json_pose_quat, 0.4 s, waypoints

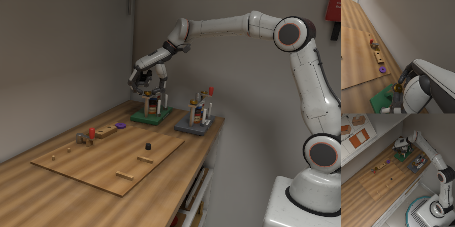R 718 -55 975, 1 -3 -100, 80 60 -1, 18, tips 24 39 154, 24 94 157, 9 62 105, -14 57 94, -30 56 85. Base. Camera 168 930 1276, 39 -87 -31, -90 -43 9
{"arm": {"position": [0.718, -0.055, 0.975], "rotation": [0.010, 0.446, 0.895, -0.011], "gripper": 0.018, "thumb": [0.024, 0.039, 0.154], "index": [0.024, 0.094, 0.157], "middle": [0.009, 0.062, 0.105], "ring": [-0.014, 0.057, 0.094], "little": [-0.030, 0.056, 0.085]}, "base": [0.000, 0.000, 0.000]}

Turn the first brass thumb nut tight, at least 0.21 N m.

{"arm": {"position": [0.718, -0.053, 0.974], "rotation": [0.005, 0.156, 0.988, -0.008], "gripper": 0.011, "thumb": [0.025, 0.044, 0.154], "index": [0.025, 0.089, 0.157], "ring": [-0.014, 0.058, 0.094], "little": [-0.030, 0.056, 0.084]}}
